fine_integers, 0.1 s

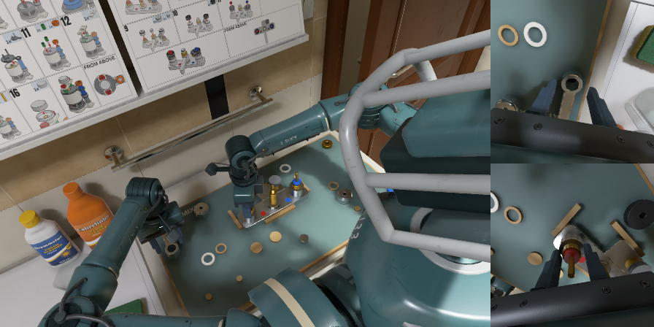R 456 80 911, 0 0 -100, 82 -57 0, 36. L 479 304 904, 0 0 -100, 7 100 0, 50. Base. Camera -57 310 1661, 63 -29 -72, -50 -86 -9
45649,7996,91118,-27800,-14629,-39,3570,47867,30430,90441,1031,31374,44,4971,0,0,0

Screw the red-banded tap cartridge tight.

45638,8016,91121,-27812,-14608,-42,0,47865,30432,90439,1030,31374,43,4971,12,7,3
